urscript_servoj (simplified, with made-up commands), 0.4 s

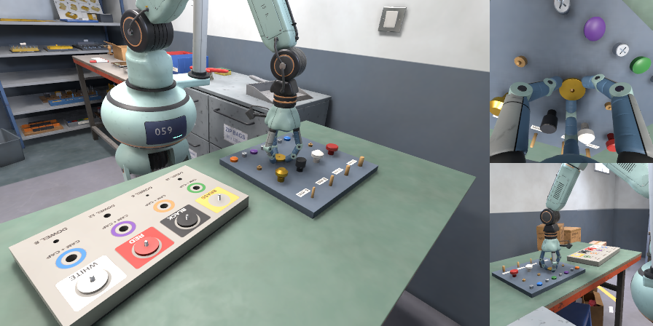R joints -23 37 108 -7 28 -71, 423 186 32, 1 0 -100, -16 99 0, 33, tips 0 -24 146, 21 13 146, -22 12 146. Torso joints 282. Base. Camera 922 -316 383, -70 53 -47, 59 81 4
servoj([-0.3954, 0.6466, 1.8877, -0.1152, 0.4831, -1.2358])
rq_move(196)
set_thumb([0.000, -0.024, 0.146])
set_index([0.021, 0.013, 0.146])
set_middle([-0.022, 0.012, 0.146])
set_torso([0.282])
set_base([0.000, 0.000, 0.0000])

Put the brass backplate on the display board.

servoj([-0.3979, 0.6311, 1.8927, -0.1139, 0.4922, -1.2351])
rq_move(222)
set_thumb([0.000, -0.014, 0.143])
set_index([0.011, 0.006, 0.142])
set_middle([-0.012, 0.007, 0.142])
set_base([0.000, 0.000, 0.0001])
